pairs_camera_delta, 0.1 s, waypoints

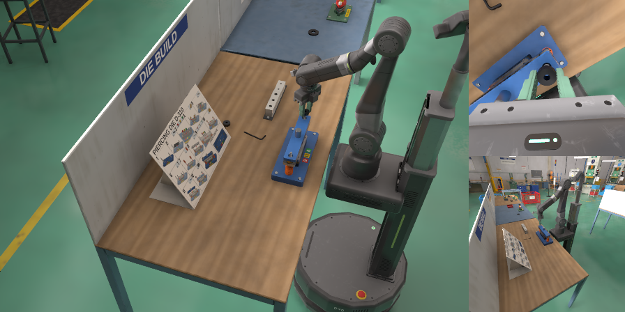R 293 -185 2021, 2 69 72, 76 -48 44, 31. Base. Camera 1493, -2 -70 -72

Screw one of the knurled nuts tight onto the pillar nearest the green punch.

position x=+0 y=+1 z=+1 grip=-10 | base forward=+0 left=+0 turn_left=+0.0
